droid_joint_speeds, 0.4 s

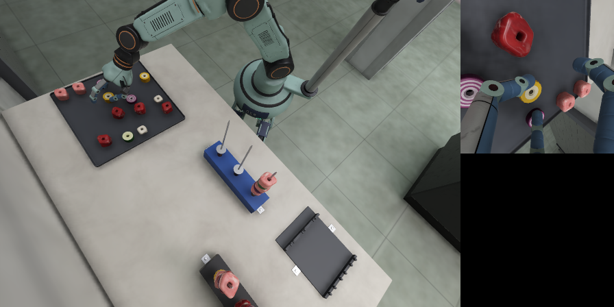R joints 59 26 91 45 29 -12, 392 -539 46, 43 -36 -83, 11 -89 45, 71, tips 0 -12 147, 50 29 147, -52 30 147. Torso joints 63. Base. Camera 773 -45 743, -44 0 -90, -32 93 16

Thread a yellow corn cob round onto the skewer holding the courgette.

[-0.02, 0.07, 0.01, 0.10, -0.07, -0.11, 0.50, 0.000, 0.000, 0.000, 0.000, 0.000, 0.000, 0.000, 0.000, 0.000, 0.000, 0.000, 0.000, 0.000]
